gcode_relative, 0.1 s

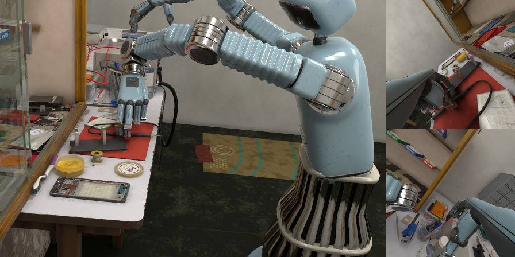R 637 -156 245, 0 0 -100, 100 0 0, 108, tips 16 23 126, 25 155 127, 7 155 127, -11 156 122, -28 156 103. L 644 157 19, 0 0 -100, 21 -98 0, 12, tips 17 -75 126, 25 -105 127, 6 -104 127, -9 -62 60, -22 -63 53. Camera 396 1204 497, 5 -92 -39, -99 -10 11

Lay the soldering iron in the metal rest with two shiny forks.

T1 G91 G1 X0.3 Y0.7 Z-0.2
T2 G91 G1 X0.0 Y0.1 Z0.0 A0.0 B0.0 C0.0 S11.6
